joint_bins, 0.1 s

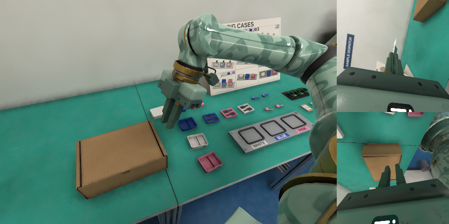R joints 93 71 -69 127 137 -97 -4, 416 -223 161, -1 41 -91, -100 -1 1, 15. L joints -11 24 39 137 122 -64 58, 420 300 182, 76 -64 0, 0 1 -100, 0. Torso joints 212. Base. Camera 189 -51 469, 57 -44 -69, -61 -79 0

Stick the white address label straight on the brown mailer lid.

134 116 123 123 125 121 144 35 133 137 120 128 120 133 141 0 128 128 128 128
